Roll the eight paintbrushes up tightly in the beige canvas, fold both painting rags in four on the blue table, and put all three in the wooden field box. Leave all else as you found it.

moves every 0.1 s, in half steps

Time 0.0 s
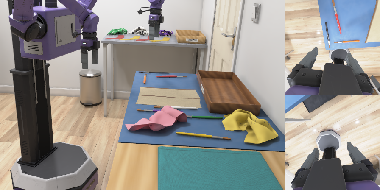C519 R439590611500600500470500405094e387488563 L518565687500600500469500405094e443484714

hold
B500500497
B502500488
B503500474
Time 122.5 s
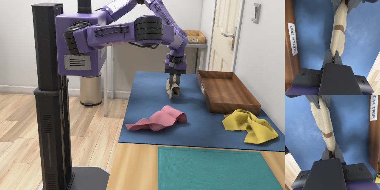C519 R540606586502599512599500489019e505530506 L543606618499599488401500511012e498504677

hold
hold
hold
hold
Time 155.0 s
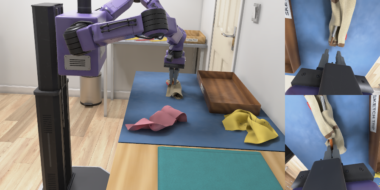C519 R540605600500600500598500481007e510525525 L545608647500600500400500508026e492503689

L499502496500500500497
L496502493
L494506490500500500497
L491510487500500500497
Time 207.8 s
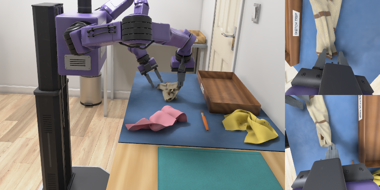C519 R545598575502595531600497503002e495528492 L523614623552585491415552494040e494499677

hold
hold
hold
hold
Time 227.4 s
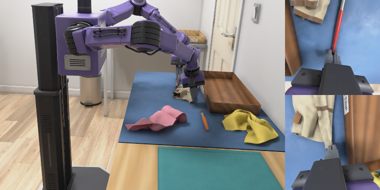C519 R563615574521596519598478500002e503534500 L554618663499600493402501519007e492522705

L505500546
L503498537
L504498526
hold
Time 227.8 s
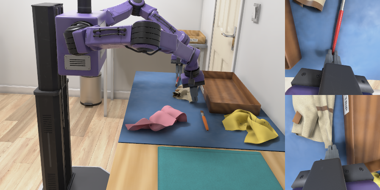C519 R563615574521596519598478500002e503534500 L555618670500600493402501519007e490523708

L500500506
hold
hold
L500500500
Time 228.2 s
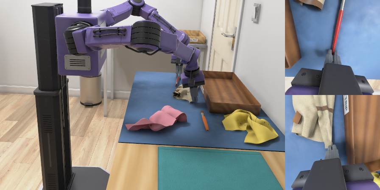C519 R563615574521596519598478500002e503534500 L555618670499600493402501519007e490523708

hold
hold
hold
hold
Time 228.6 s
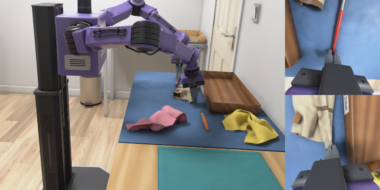C519 R563615574521596519598478500002e503534500 L555618670499600493402501519007e490523708

hold
hold
hold
hold
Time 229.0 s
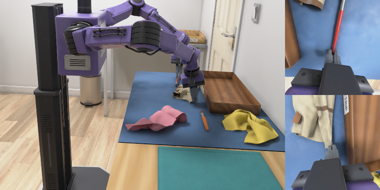C519 R563615574521596519598478500002e503534500 L555618670499600493402501519007e490523708

hold
hold
hold
L496494511500498500500
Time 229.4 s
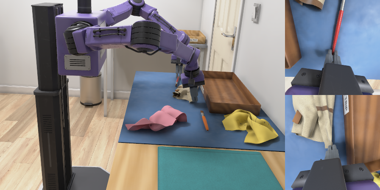C519 R563615574521596519598478500002e503534500 L555618670499600493402501519007e490523708

L491490523500494500500
L483488539500492500500
L477490549500490500500
L472494556501492502500
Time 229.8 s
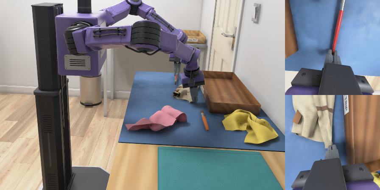C519 R563615574521596519598478500002e503534500 L552616677500600493401501515007e486522711

L467498560501492502500e455508539
L466502559501492502500
L466508556498490501500
L473512545500490500500
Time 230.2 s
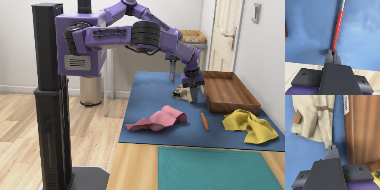C519 R563615574521596519598478500002e503534500 L547617687500600493400500509007e478524718

L479516534500492503500
L489510520501494502500
L495506510
hold
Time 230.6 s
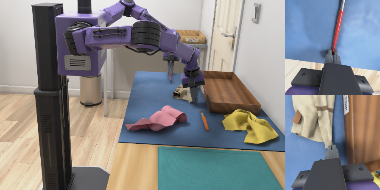C519 R563615574521596519598478500002e503534500 L545618690499600493400500506007e475525720

hold
hold
hold
hold
hold
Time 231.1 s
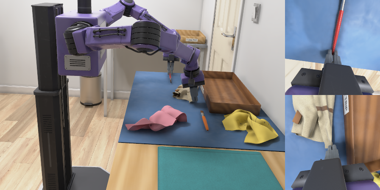C519 R563615574521596519598478500002e503534500 L545618690499600493400500506007e475525720

hold
hold
hold
L500500500500500500519
hold
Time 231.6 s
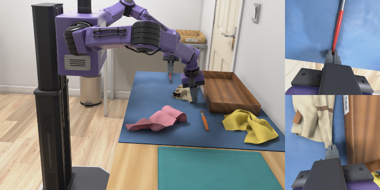C519 R563615574521596519598478500002e503534500 L545618690499600493400500506009e475525720

hold
hold
L499496498
L502482493494502500500
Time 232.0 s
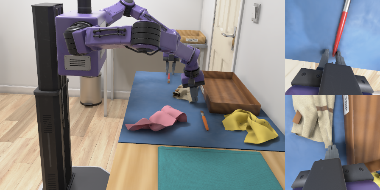C519 R563615574521596519598478500002e503534500 L545618690499600493400500506026e475525720

L507464483489504499500
L518450460483506499500
L531444436482508500503
L540450415482508500500
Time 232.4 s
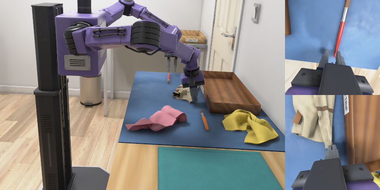C519 R563615574521596519598478500002e503534500 L547611685500599485400501509029e475523720

L544460401482508500500e545492466
L543472397482506500500
L543480394480506499500
L540488394480506499500
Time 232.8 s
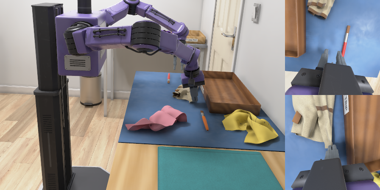C519 R563615574521596519598478500002e503534500 L554606670499597477401502513029e484522713

L536494395479508497500
L528500410480506499500
L517504432483506499500
L507504462
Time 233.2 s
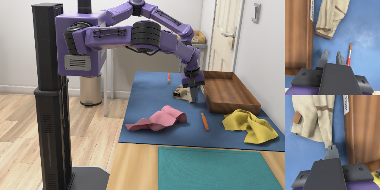C519 R563615574521596519598478500002e503534500 L560605652498594465401504517029e491524707

L502502485
hold
hold
hold
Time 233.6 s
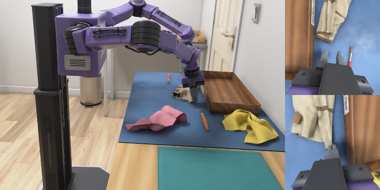C519 R563615574521596519598478500002e503534500 L560605650498593463402505517029e492524706

hold
hold
hold
hold
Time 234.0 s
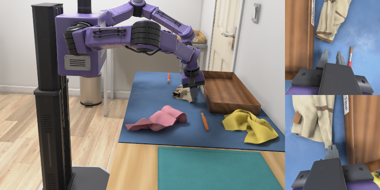C519 R563615574521596519598478500002e503534500 L560605650498593463402505517029e492524706

hold
hold
hold
hold
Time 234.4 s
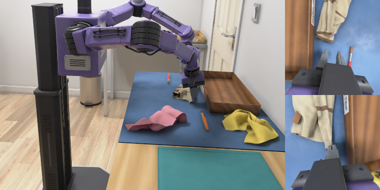C519 R563615574521596519598478500002e503534500 L560605650498593463402505517029e492524706

hold
hold
hold
hold
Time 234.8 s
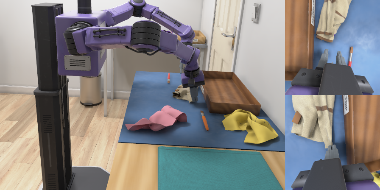C519 R563615574521596519598478500002e503534500 L560605650498593463402505517029e492524706

L502500496504498499500
L506500492510496496500
L511502485520494496500
L516506478527494495500
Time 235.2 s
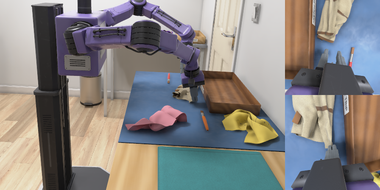C519 R563615574521596519598478500002e503534500 L562606649500595469401505516029e493522704

L520510472532492494500
L522516470532492494497e534476433
L525520471533492492500e535482427
L523526472532492494500
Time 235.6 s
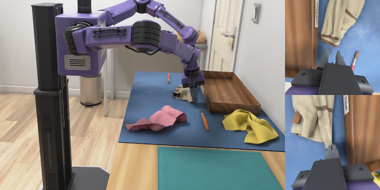C519 R563615574521596519598478500002e503534500 L565609644504599488401506512026e499518693

L525538473526494493500
L522548473520494496500
L518552481
L512546489506498498497
